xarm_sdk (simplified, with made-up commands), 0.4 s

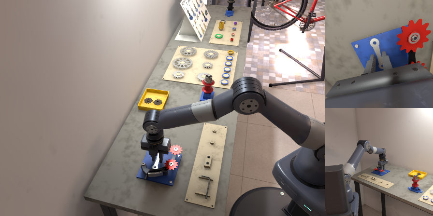R 554 -367 20, -1 0 -100, -70 72 1, 21. Base. Camera 838 255 929, -34 -66 -67, -87 49 -4
arm.set_servo_cartesian([554.4, -366.9, 20.2, 179.6, -0.6, -135.8])
arm.set_gripper_position(162)
base.move(0.0, 0.0, 0.0)

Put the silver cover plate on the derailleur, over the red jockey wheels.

arm.set_servo_cartesian([554.7, -366.1, 20.4, 179.7, -0.6, -135.9])
arm.set_gripper_position(0)
base.move(-0.1, -0.2, 0.0)
